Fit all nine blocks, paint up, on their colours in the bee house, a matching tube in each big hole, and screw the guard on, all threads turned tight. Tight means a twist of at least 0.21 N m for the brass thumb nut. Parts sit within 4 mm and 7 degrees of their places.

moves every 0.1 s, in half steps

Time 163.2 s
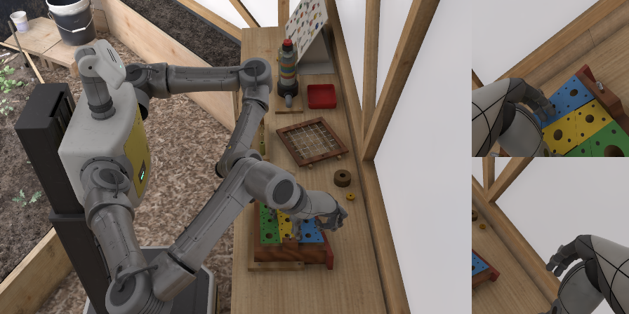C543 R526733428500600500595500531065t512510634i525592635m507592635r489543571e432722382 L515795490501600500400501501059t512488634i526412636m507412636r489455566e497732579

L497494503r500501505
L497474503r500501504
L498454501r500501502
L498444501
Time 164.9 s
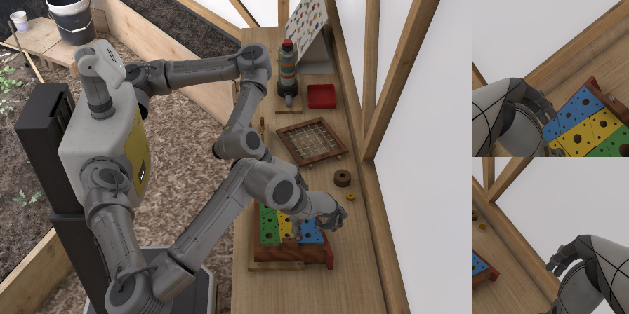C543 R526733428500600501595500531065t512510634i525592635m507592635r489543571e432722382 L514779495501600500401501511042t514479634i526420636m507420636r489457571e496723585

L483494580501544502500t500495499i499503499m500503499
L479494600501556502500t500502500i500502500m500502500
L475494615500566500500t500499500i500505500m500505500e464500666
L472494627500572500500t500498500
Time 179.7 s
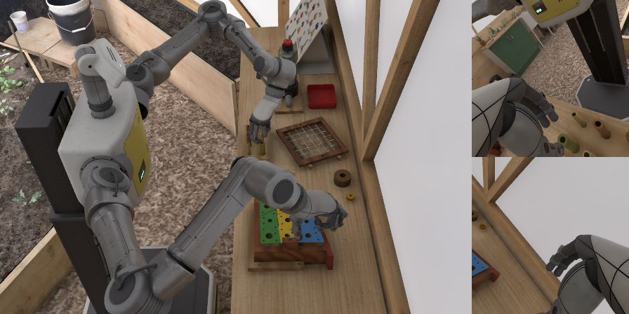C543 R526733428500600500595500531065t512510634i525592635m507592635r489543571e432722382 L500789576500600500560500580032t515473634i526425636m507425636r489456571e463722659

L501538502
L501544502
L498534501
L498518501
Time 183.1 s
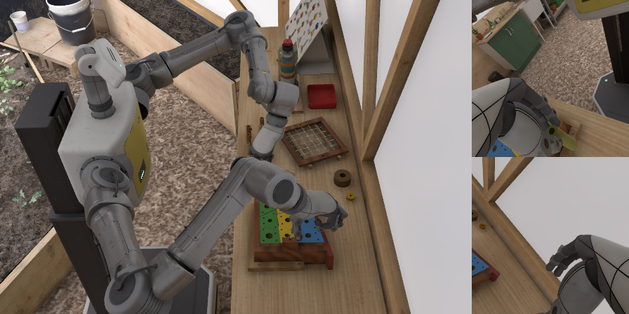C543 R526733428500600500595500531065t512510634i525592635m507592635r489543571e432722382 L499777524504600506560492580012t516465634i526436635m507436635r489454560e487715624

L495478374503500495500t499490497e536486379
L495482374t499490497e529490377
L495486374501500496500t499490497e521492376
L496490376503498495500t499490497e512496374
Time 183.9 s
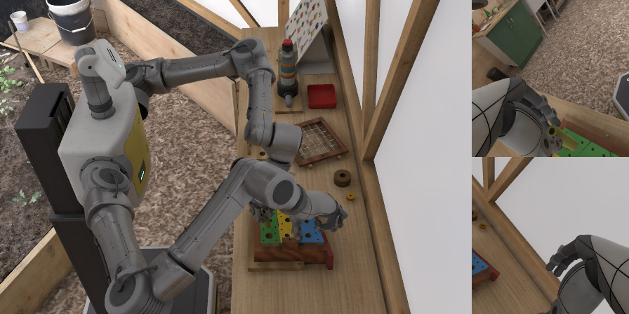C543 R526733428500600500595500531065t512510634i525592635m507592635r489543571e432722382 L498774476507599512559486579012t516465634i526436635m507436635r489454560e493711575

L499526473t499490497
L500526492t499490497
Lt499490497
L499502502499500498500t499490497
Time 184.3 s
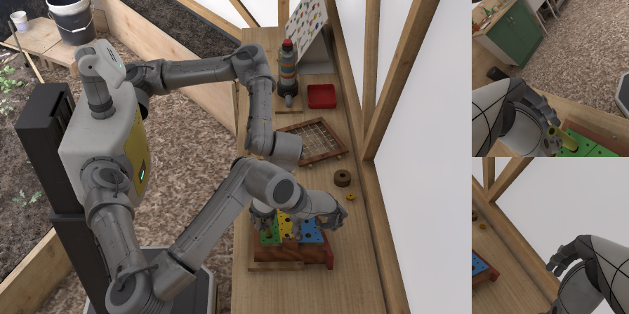C543 R526733428500600500595500531065t512510634i525592635m507592635r489543571e432722382 L499778473508599511559486580012t516465634i526436635m507436635r489454560e493714570

Lt499490497
Lt499490497
L499502504498500499500t498490497
L504506505494500500500t498490497
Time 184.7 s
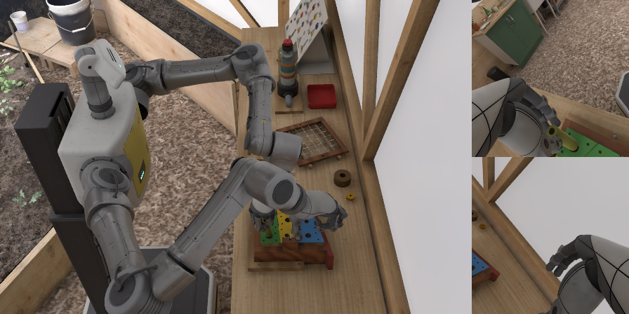C543 R526733428500600500595500531065t512510634i525592635m507592635r489543571e432722382 L499778473508599511559486580012t516465634i526436635m507436635r489454560e493714571

L504508505t498490497
L501506504t498490497
L499506502t498490497
L498508501t498490497
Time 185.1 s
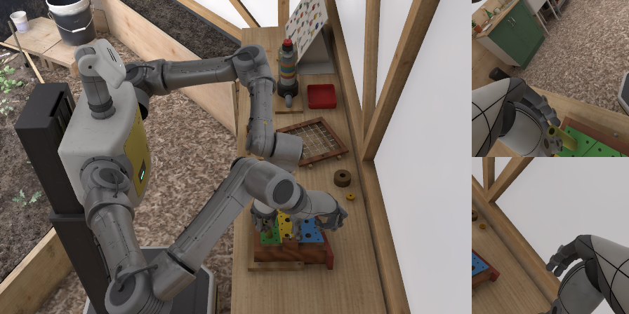C543 R526733428500600500595500531065t512510634i525592635m507592635r489543571e432722382 L499780474508599509559488580012t516465634i526436635m507436635r489454560e494716572

L499506502t498490497
Lt498490497
Lt498490497
L497498503t498490497
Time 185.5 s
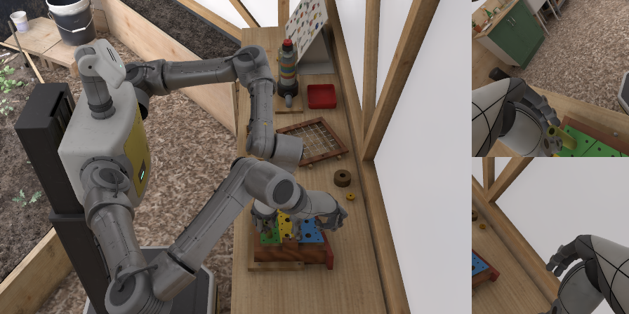C543 R526733428500600500595500531065t512510634i525592635m507592635r489543571e432722382 L500781474508599509559488580012t516465634i526436635m507436635r489454560e494716572

Lt498490497
L499500504495500504500t497492498i499505499
L505504509488500508500t497493499i499504499m500503499
L506512515484500511500t497494499
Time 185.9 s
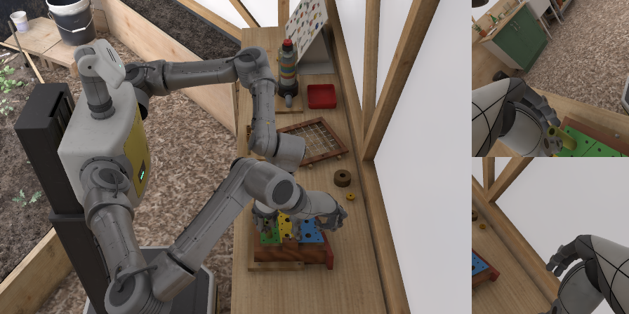C543 R526733428500600500595500531065t512510634i525592635m507592635r489543571e432722382 L500782474506600505559493580013t516465634i526436636m507436635r489454560e495719574

L506520515484500511500t497495498i499503499m500502499r500500501
L503530512490500507500t498495498r500501502e506536515
L502538506495500504500t498495498
L499540502t498495499i500502499r500501502
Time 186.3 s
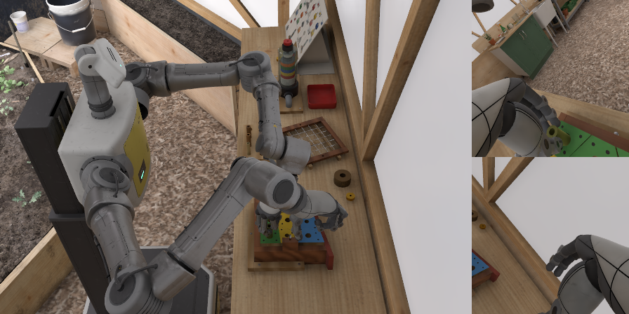C543 R526733428500600500595500531065t512510634i525592635m507592635r489543571e432721382 L501789476500600497559502580013t516466634i526436636m507436635r489455562e496726579

L497538503t498495499r500500502
L499526502t498495499r500500502
L498512501t498495499
Lt498496499
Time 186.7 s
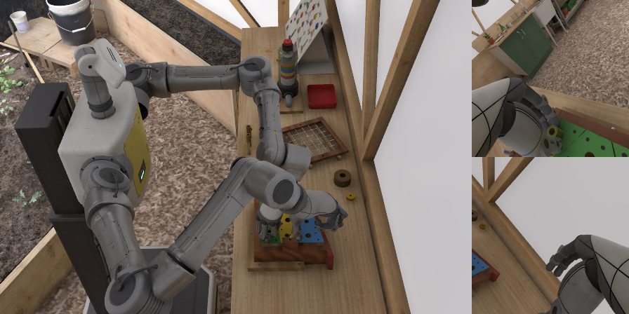C543 R526733428500600500595500531065t512510634i525592635m507592635r489543571e432721382 L501794476500600497559502580013t516466634i526436635m507436635r489455564e497730579

L497498503t498496499
Lt498496499
Lt499498500i500501500m500501500
L498500501t500499500i500500501m500501500
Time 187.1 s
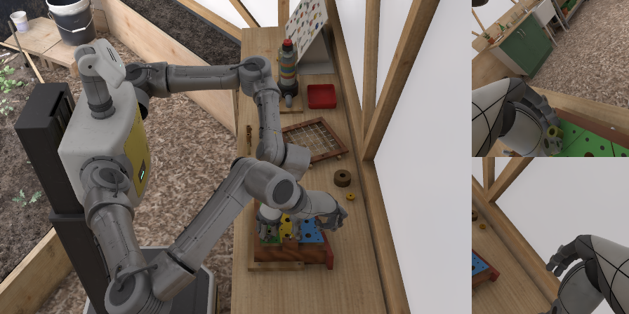C543 R526733428500600500595500531065t512510634i525592635m507592635r489543571e432721382 L501794476500600497559502580014t516466635i526436636m507436636r489455564e497730579

Lt500501500i500499500m500499500
L499502502
L497490505t500501499i500499499m500498499
L497472505t500501500i500498500m500498500
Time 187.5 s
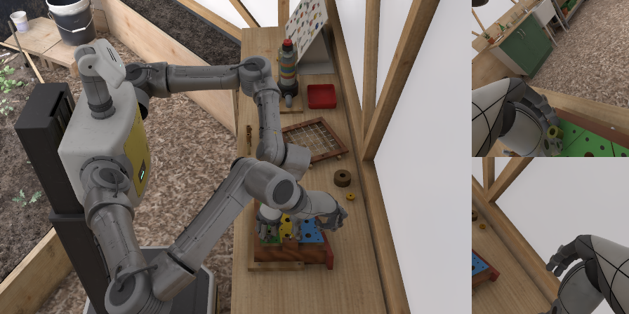C543 R526733428500600500595500531065t512510634i525592635m507592635r489543571e432721382 L501793476500600497559502580017t516467634i526434635m507434635r489455564e497730579

L498464513500496500500t499505500i500495500m500495500
L498476530500490500500t499506500i500492500m500492500r500501503e500476529
L499488554500484500500t499504500r500501505e501476554
L498494580501476502500i499496500r500501505e497476584
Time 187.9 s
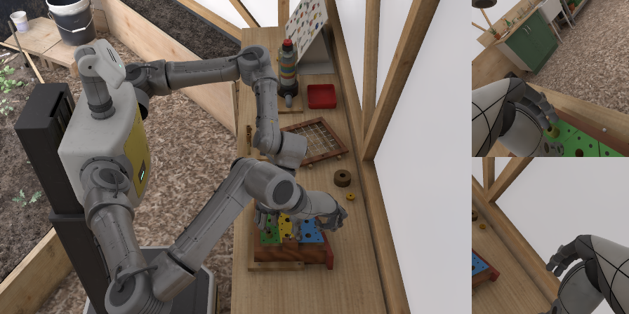C543 R526733428500600501595500531065t512510634i525592635m507592635r489543571e432722382 L501789483500600498552502585030t515473634i526427635m507427635r489456568e496725586

L499498604501470502500m500499500r500501504e490470609
L497500621501466502500e479468624
L497498628500462500500e468462628
L497498628500460500500e458462622
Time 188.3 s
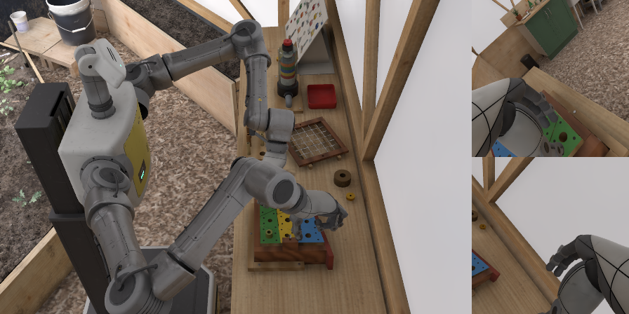C543 R526733428500600501595500531065t512510634i525592635m507592635r489543571e432722382 L501789508500600497528502596030t515473634i525426635m507426635r489457571e492717612

L498498630502462501500e449466619
L498500630502462501500e441474615
L500500629502462501500e433482615
L500500629501462502500e425486609
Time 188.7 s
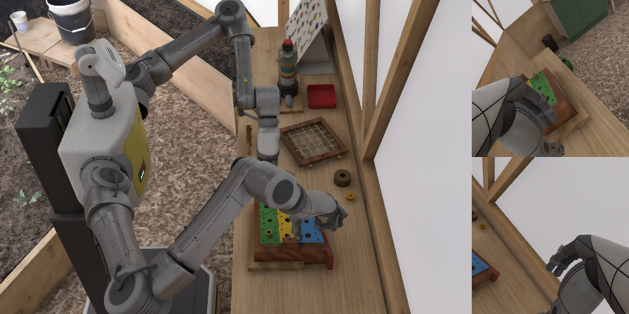C543 R526733428500600501595500531065t512510634i525592635m507592635r489543571e432722382 L501789535500600498501502600030t515473634i525426635m507426635r489457571e479710637

L498500630501462502500e417490603
L497500628502460501500
L497500628502460501500
L498500630502462501500
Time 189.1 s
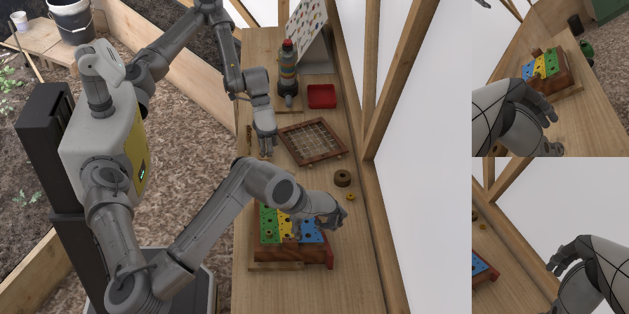C543 R526733428500600501595500531065t512510634i525592635m507592635r489543571e432722382 L500789562500600498472501596030t515473634i525426635m507426635r489457571e460709658

L498500630502462499500
L499498627502462499500
L499498621502464501500e403494546
L499500606502468501500e418492532
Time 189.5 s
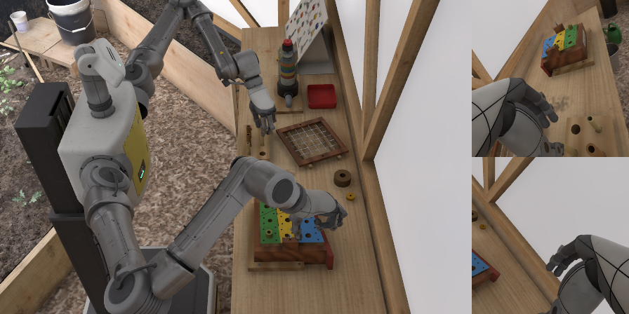C543 R526733429500600500595500531065t512510634i525592635m507592635r489543571e432722382 L500789588500600499448501585030t515473634i525426635m507426635r489457571e437709672

L499500584502474499500
L501500560502482499500
L500498535502490499500
L500498515
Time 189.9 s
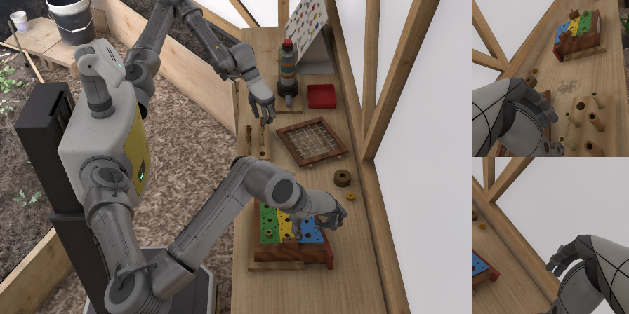C543 R526733429500600500595500531065t512510634i525592635m507592635r489543571e432722382 L500789599500600499438501579030t515473634i525426635m507426635r489457571e425709676

L499498502
hold
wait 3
L498500499
L497500497500498500500
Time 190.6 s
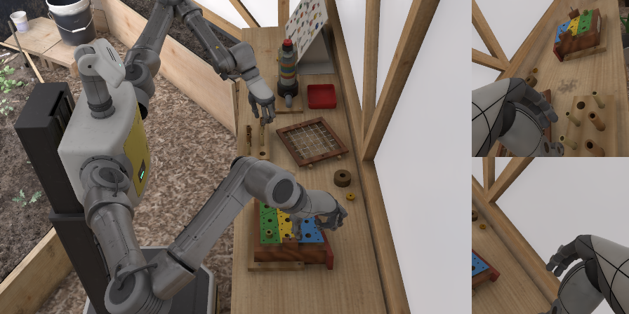C543 R526733429500600500595500531065t512510634i525592635m507592635r489543571e432722382 L500789599500600500438500579030t515473634i525426635m507426635r489457571e425709676

hold
L498498499500500500500
L498498501
L500502500t500498500i500501500m500502500
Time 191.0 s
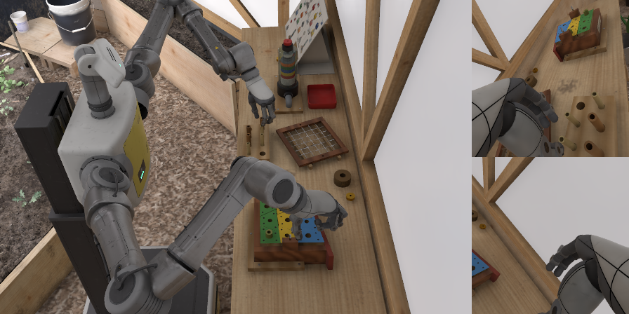C543 R526733428500600500595500531065t512510634i525592635m507592635r489543571e432722382 L500789598500600500438500578030t515473634i525426635m507426635r489457571e425709676

L500518500t500497500m500501500
L502536499t500495499i500502500m500502500r500500498
L502540501t500498500i500502500m500502500r500500501
L501536502t500497500r500499500
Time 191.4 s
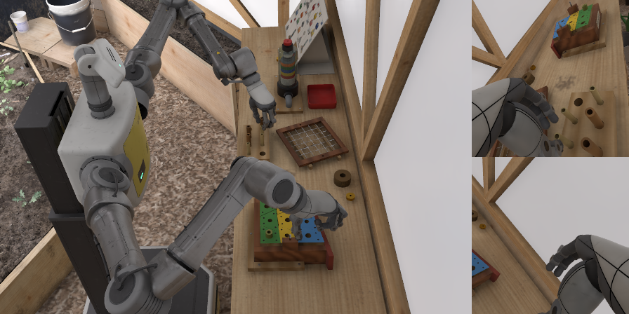C543 R526733428500600500595500531065t512510634i525592635m507592635r489543571e432722382 L501795598500600500438500578024t515469634i525428635m507428635r489457570e428711676

L496520501t500501500r500500501
Li500501500
hold
hold
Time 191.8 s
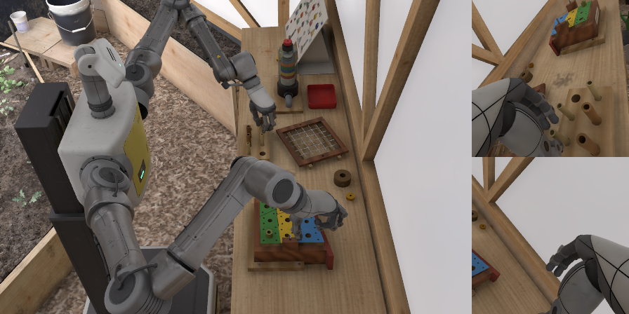C543 R526733429500600500595500531065t512510634i525592635m507592635r489543571e432722382 L501798599500600500438500578024t515470634i525429635m507429635r489457571e429712676

Lt500499500i500501500m500501500
Lt501496500i500505500m500505500
hold
Lt501496500i500505500m500505500
Lt500497500i500505500m500505500
